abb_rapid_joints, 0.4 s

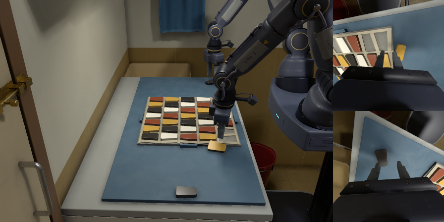R joints 11 27 -12 113 -23 35 -31, 391 -342 66, 0 0 -100, -47 88 0, 48. L joints 6 32 5 116 -24 35 6, 401 181 68, -2 -17 -99, 21 96 -17, 23. Torso joints 541. Base. Camera 533 1101 650, 5 -88 -48, -100 -5 -2
T_ROB_R: MoveAbsJ [10.7,26.9,-12.5,113.2,-23.3,35.2,-31.0], vmax, fine, tool0;
T_ROB_R: g_MoveTo 48.0;
T_ROB_L: MoveAbsJ [5.7,32.0,5.0,116.4,-23.5,34.6,6.1], vmax, fine, tool0;
T_ROB_L: g_MoveTo 23.0;
Set_torso [540.7];
Set_base [0.0,0.0,0.0];

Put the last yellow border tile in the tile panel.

T_ROB_R: MoveAbsJ [15.9,29.8,-11.4,110.6,-23.1,33.4,-37.9], vmax, fine, tool0;
T_ROB_L: MoveAbsJ [22.3,35.6,12.7,109.0,-16.3,40.1,-15.6], vmax, fine, tool0;
T_ROB_L: g_MoveTo 41.8;
